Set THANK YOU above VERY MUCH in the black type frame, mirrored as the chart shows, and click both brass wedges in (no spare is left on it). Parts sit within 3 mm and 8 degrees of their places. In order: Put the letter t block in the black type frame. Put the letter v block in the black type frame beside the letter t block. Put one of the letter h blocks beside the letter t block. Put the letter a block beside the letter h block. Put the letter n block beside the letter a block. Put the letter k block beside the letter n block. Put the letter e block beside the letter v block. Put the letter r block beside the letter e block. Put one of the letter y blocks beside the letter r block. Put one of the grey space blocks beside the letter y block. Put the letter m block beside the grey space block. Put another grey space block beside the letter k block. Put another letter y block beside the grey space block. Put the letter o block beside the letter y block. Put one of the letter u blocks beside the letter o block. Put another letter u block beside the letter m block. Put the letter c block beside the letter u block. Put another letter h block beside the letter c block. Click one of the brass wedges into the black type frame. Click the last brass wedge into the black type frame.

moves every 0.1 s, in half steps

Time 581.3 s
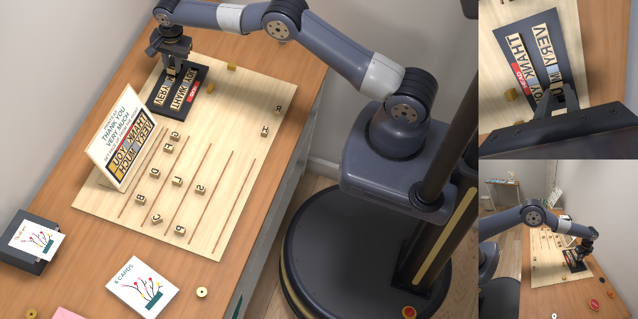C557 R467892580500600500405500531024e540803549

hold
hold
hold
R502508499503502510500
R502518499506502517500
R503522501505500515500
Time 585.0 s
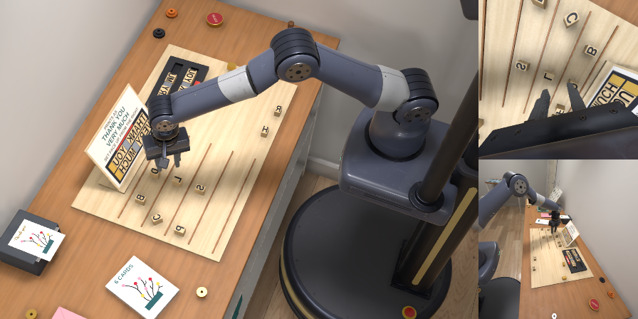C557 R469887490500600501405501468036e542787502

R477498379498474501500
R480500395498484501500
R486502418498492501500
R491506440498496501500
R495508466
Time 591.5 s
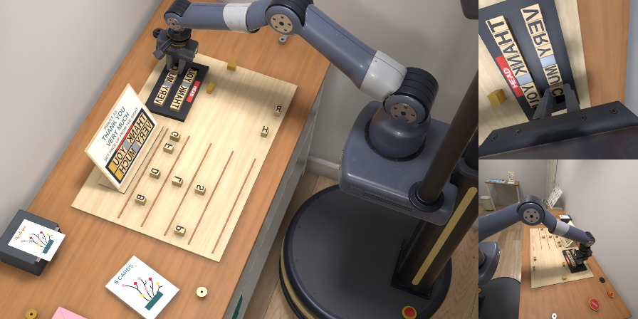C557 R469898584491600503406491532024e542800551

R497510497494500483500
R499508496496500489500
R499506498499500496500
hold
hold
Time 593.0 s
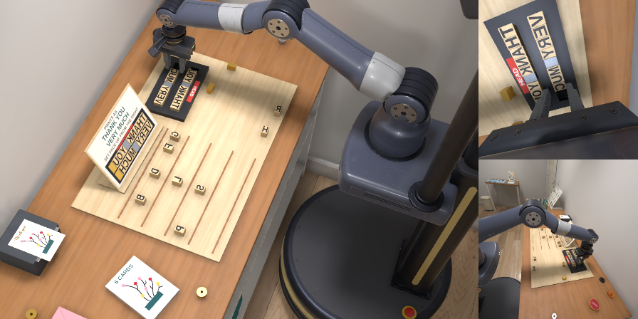C557 R470893582500600501406500534033e542801550

R556460459500536500500
R578478443500552500500
R595488429498568501500
R603496422497578499500
R609500420497580499500
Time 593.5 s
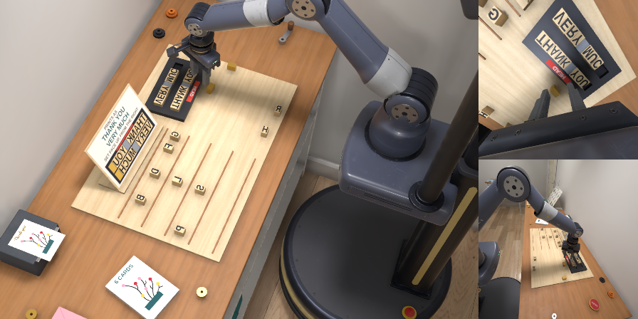C557 R491887566499600500436499577036e554776541

R610500418499582498500
R608500418499582498500
R607500421497580499500
R605500423498578501500
R595500431500566500500
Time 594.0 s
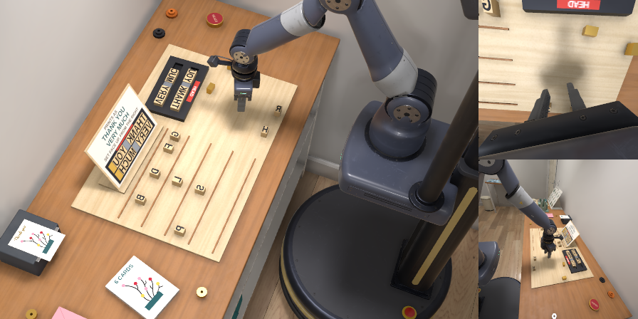C557 R520887544499600501507499600036e568759530

R581502440499550498500
R563504454497530499500
R548508465497514499500
R529510480
R513512489
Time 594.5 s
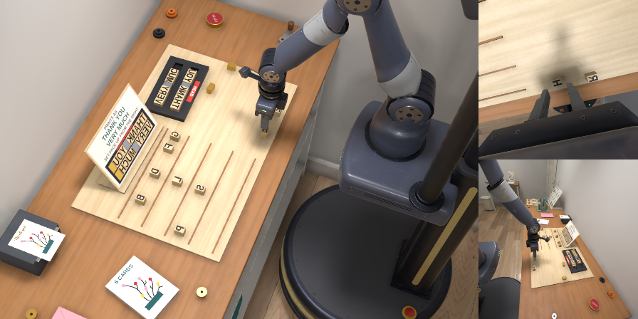C557 R535888533500600500532500595036e574754524

R504508499500500500500
R503504501
hold
hold
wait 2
R500512500
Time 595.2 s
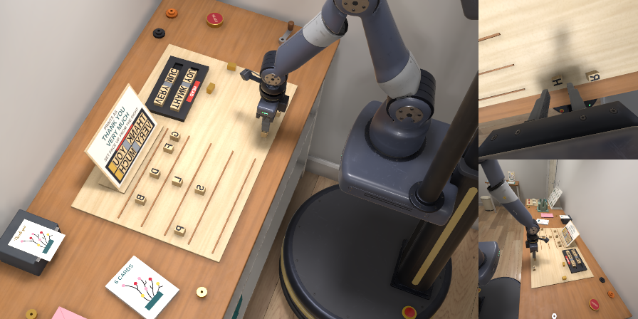C557 R536890532500600500532500595036e573755524

R498528501500498500500
R498540501
R500542500500498500500
R502532499
R503518501
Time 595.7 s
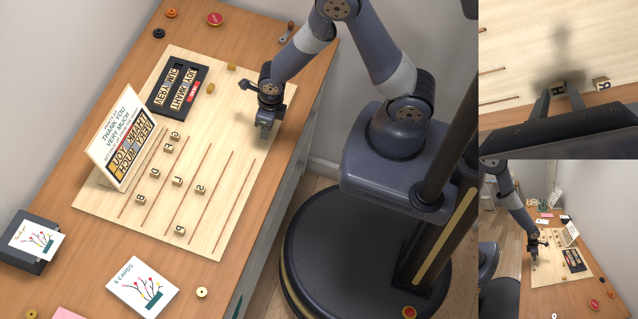C557 R535900532500600500531500595036e565761526

hold
hold
R500498500500500500479
hold
hold
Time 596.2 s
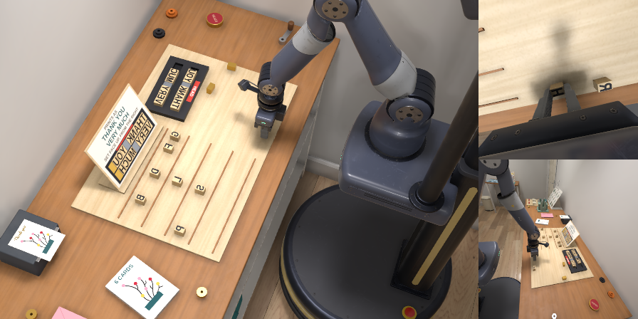C557 R535900532500600500531499595026e564762526

hold
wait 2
R503486501
R503470501
R496454506498498501500
R485444513500494500500
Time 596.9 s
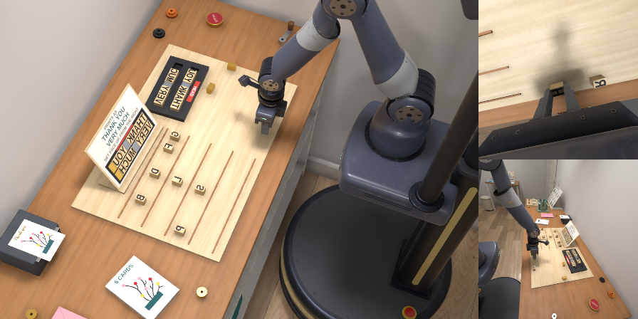C557 R535894533500600500530500595024e569758526

R464452533500480500500
R442468553500464500500
R420484570500444500500
R405492582500428500500
R400498587502422499500
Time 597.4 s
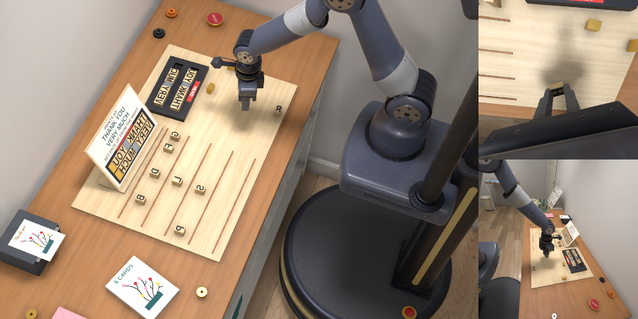C557 R517886548500600499489501599024e567761532

R397500591503418501500
R396498589501418502500
R397498591501418502500
R400498587501420502500
R402498585501424502500
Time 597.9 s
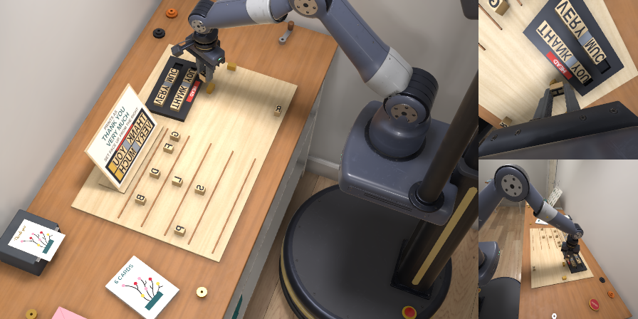C557 R489886573501600499423501564024e552779545

R411500575503438501500
R428504564503456503500
R447512545501474502500
R467520528501490502500
R483520514
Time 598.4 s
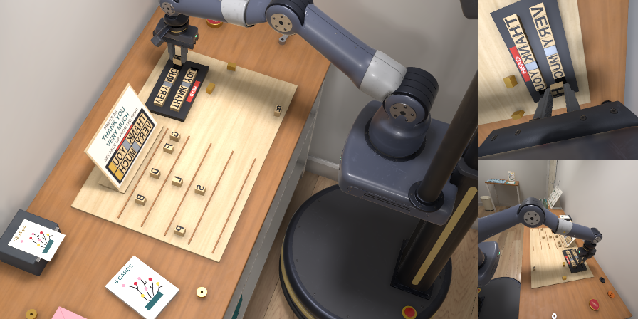C557 R471889588501600500405501532024e543802552

R496512506
R501504502
R502500499
hold
hold
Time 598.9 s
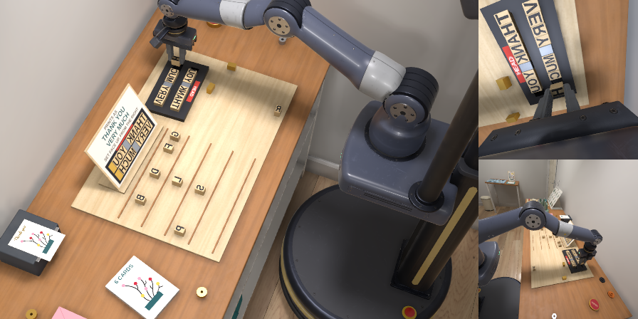C557 R470891588500600500405500532024e542804553

hold
R502508499503498510500
R501520497506498517500
R501522497505500515500
R502522499
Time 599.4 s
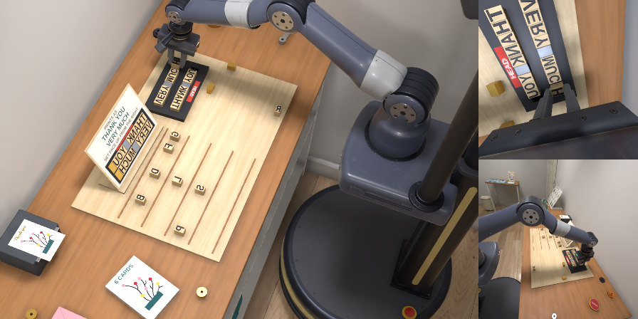C557 R470896588491600503406490531024e544799552

R504516501
R506510498499500496500
R501508497496500489500
R498510494494500483500
R499508496496500487500
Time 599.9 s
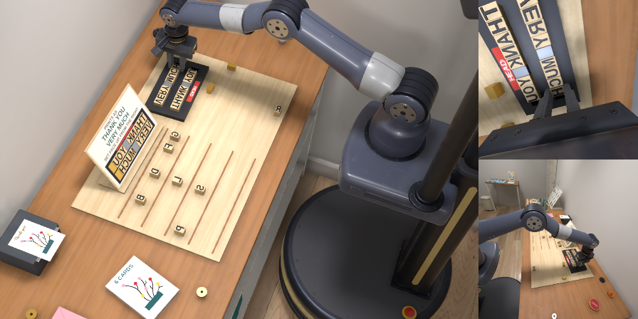C557 R470899587500600500405499531024e541806553

R499504498
hold
hold
hold
R502500499500500500510
R502500499500500500509
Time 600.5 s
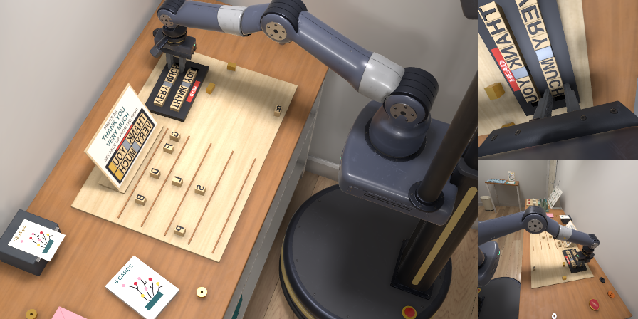C557 R470900587501600500405500531029e540809553

hold
hold
R502490499
R502480499
R508466499
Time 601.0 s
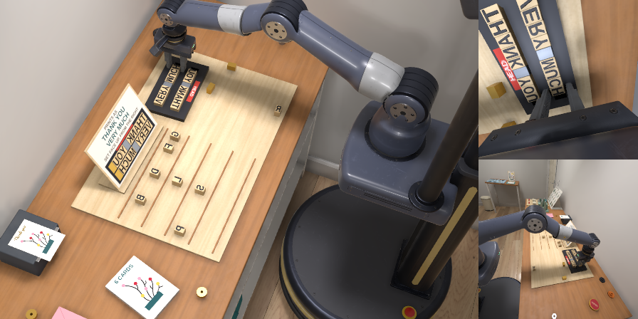C557 R470898587501600500405500531033e541807553

R520450502
R544448505501500502503
R575460509500498500500
R599476512
R616488515500498500500
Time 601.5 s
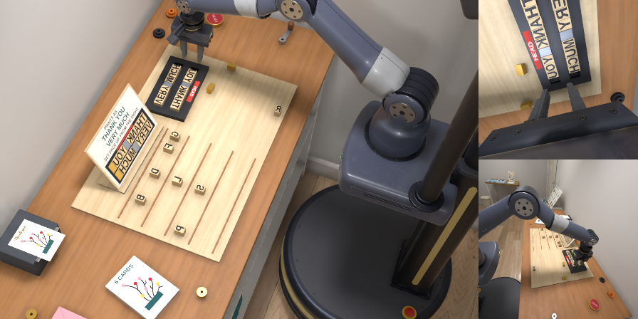C557 R482888589500600500405500531036e550788553

R618496514500496500500
R602500511
R581504509
R557504507
R535506503
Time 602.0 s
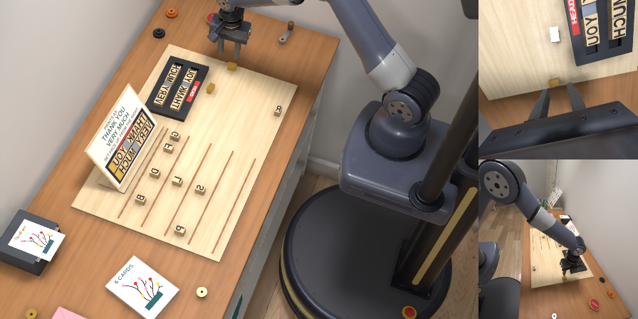C557 R509888592500600500404500529036e563774555

R517508501
R504506501
hold
hold
hold
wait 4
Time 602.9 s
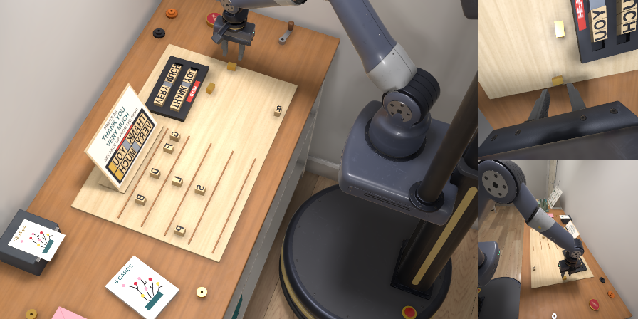C557 R511889592500600500404500529036e563774555

R502512499
R502528499
R502540499500502500500
R500542500
R502532499
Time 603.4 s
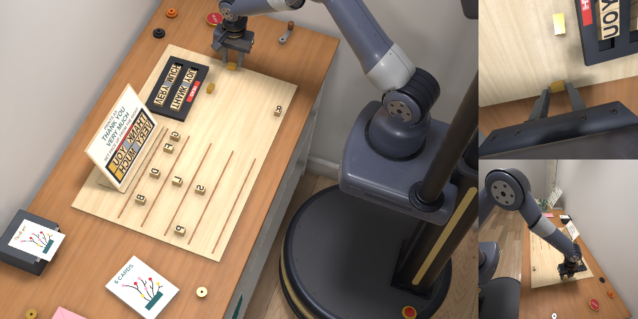C557 R511898592501600500405501530036e560778557

R502516499
R502506499
hold
hold
R502498499501500502479
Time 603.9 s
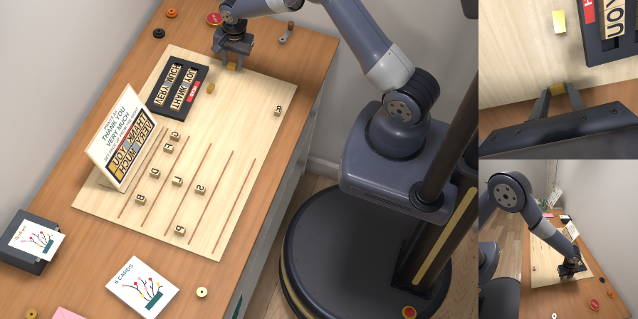C557 R511900592500600500404500530036e559780558

hold
hold
hold
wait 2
R502484499
R499468498
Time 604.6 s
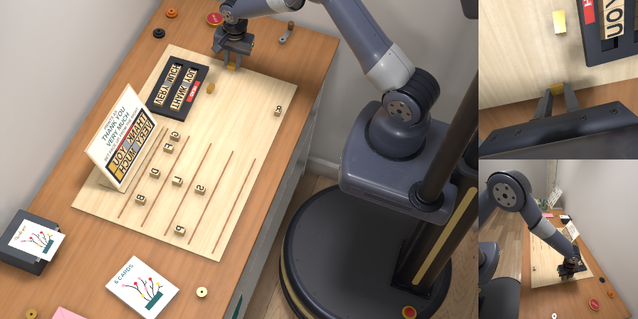C557 R511899592500600500405500530024e560779557

R493450498
R482440495
R451450491
R418468487498502501500
R404488483
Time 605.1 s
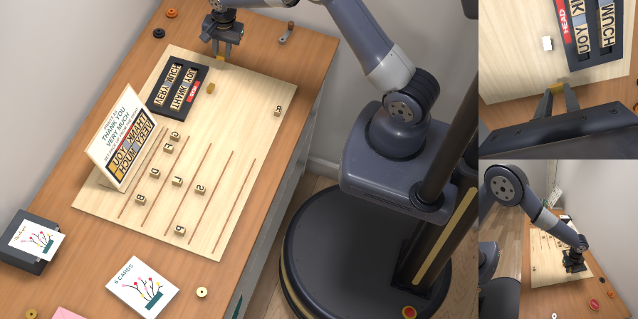C557 R500887590500600500405500530024e558778554

R404500483500502500500
R428512486
R455520492
R480520496
R496514499
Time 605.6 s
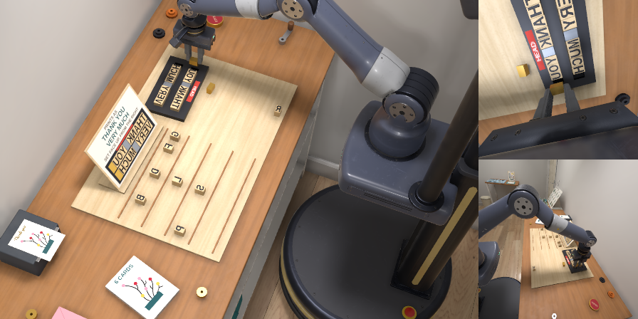C557 R483890587500600500405500531024e549790552

hold
hold
hold
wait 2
R501508502502500508500
R501516502504502513500
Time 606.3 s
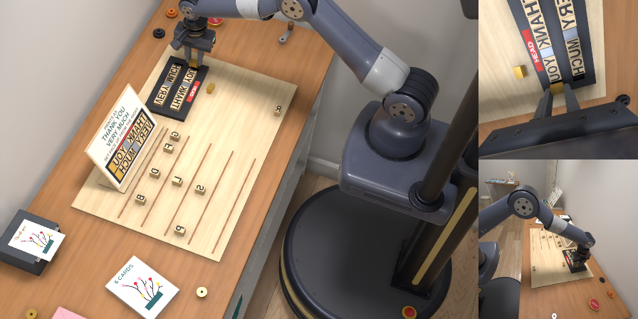C557 R483892588497600501405496531024e549790553

R503520501505502515500
R502520499504500511500
R502516499502498506500
R504510499
R506504498
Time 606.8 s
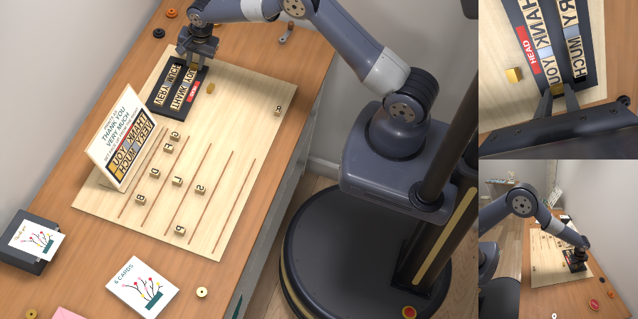C557 R483897588489599504406489531024e550788553

R508502498
R506504498498502492500
R502504499495502485500
R500504500495500485500
R500502500497498490500
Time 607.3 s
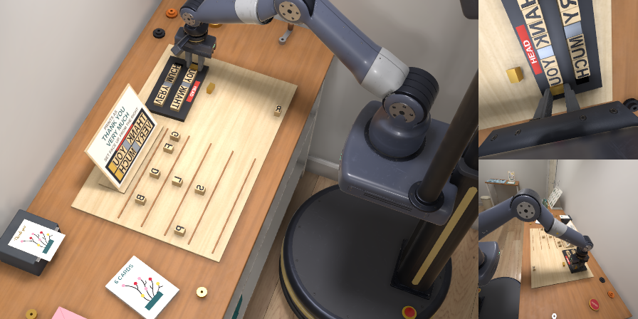C557 R483898588499600501405498532024e548792553

R500500500499500496500
hold
hold
hold
R502504499
R500512500
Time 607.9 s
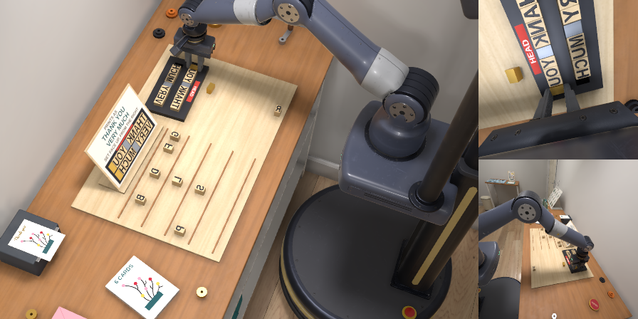C557 R483898588500600500405499532024e547794554

R500516500
R502522499
R502524499
R500524500
R502524499
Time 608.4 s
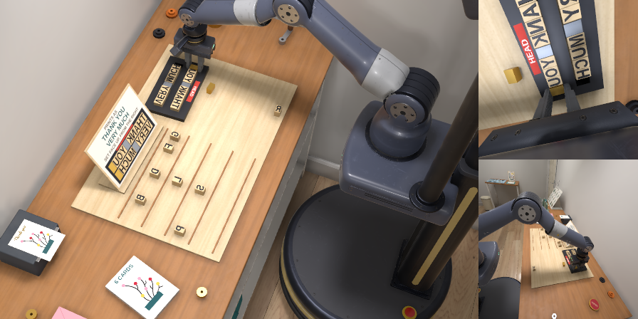C557 R483899588500600500405500532025e546795554

hold
hold
hold
R502510499
R502500499
R502496499
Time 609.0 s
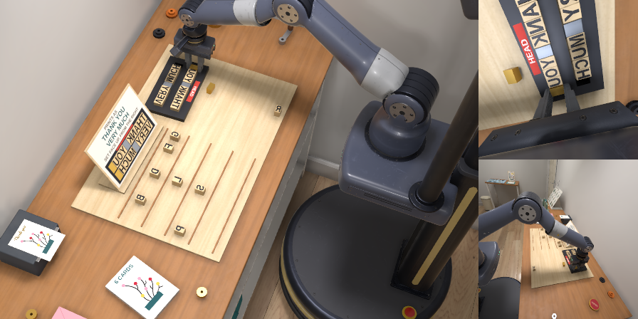C557 R483899588500600500405499532024e547795554

R502494499
R500492500
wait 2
R500492500500500500510
R500492500500500500509
R504498499
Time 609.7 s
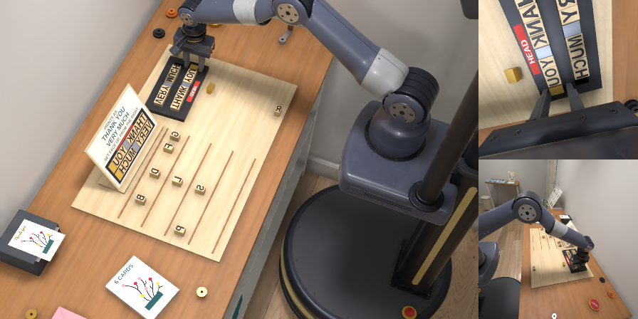C557 R483898588499600500405499532033e547794554

hold
R504494499
R502482499
R504470499500508500500
R505462496498526501500
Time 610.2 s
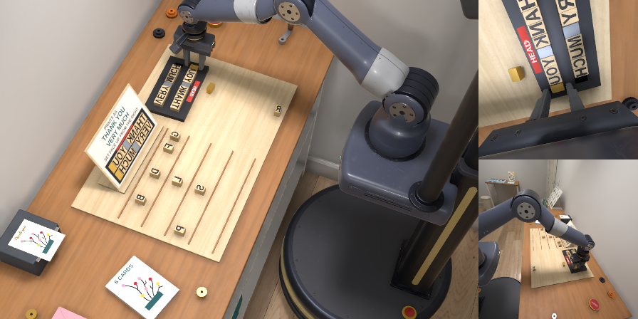C557 R483896588500600500405500533033e548792553

R508460491498546501503
R512468486500566500500
R515476480500578500500
R517484475500582500500
R518490473499582498500
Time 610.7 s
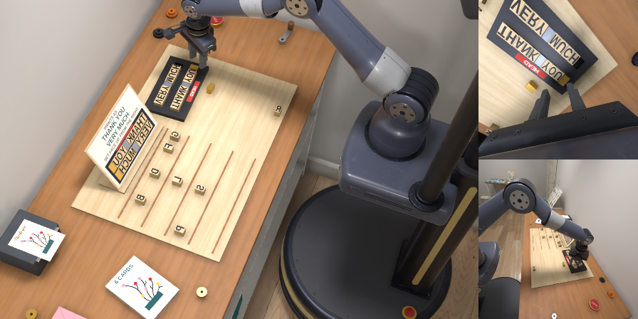C557 R486888583499600500443500582036e551784550

R520492472498584501500
R520496472498582501500
R520498472500580500500
R520500472500578500500
R519500475498572501500
